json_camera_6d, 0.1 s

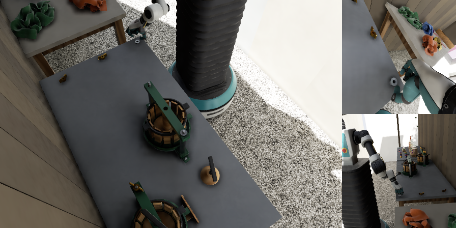R -189 -421 1464, 1 48 87, -93 -31 18, 22, tips 16 21 106, 17 72 107, 6 43 74, -10 40 66, -22 39 59. Base. Camera 1104, -1 -48 -87
{"arm": {"position": [-0.189, -0.421, 1.464], "rotation": [-0.361, 0.817, -0.450, -0.933, -0.313, 0.180], "gripper": 0.022, "thumb": [0.016, 0.021, 0.106], "index": [0.017, 0.072, 0.107], "middle": [0.006, 0.043, 0.074], "ring": [-0.010, 0.040, 0.066], "little": [-0.022, 0.039, 0.059]}, "base": [0.000, 0.000, 0.000]}

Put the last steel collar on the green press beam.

{"arm": {"position": [-0.189, -0.421, 1.467], "rotation": [-0.360, 0.818, -0.449, -0.933, -0.312, 0.179], "gripper": 0.022, "thumb": [0.017, 0.021, 0.106], "index": [0.017, 0.072, 0.107], "middle": [0.006, 0.043, 0.074], "ring": [-0.010, 0.041, 0.066], "little": [-0.021, 0.039, 0.059]}, "base": [0.000, 0.000, 0.000]}
